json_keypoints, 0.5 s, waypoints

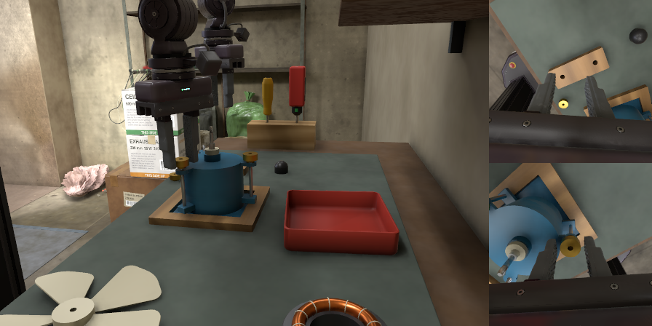R 426 -54 968, 1 0 -100, -49 -87 -1, 34. L 408 246 1015, 1 0 -100, 86 -51 1, 36. Base. Camera 656 -604 1131, -22 93 -29, 98 22 -3
{"right": {"points": [425.1, -53.7, 1087.8, 439.4, -30.2, 967.9, 413.0, -76.9, 967.6]}, "left": {"points": [407.2, 246.2, 1134.6, 432.4, 231.5, 1014.9, 383.7, 260.1, 1014.4]}, "base": [0.0, 0.0, 0.000]}

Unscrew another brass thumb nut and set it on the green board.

{"right": {"points": [425.8, -53.7, 1086.9, 453.0, -52.2, 967.0, 399.3, -55.0, 966.8]}, "left": {"points": [407.3, 245.8, 1134.7, 432.5, 231.0, 1015.0, 383.8, 259.6, 1014.5]}, "base": [0.1, 0.0, 0.000]}
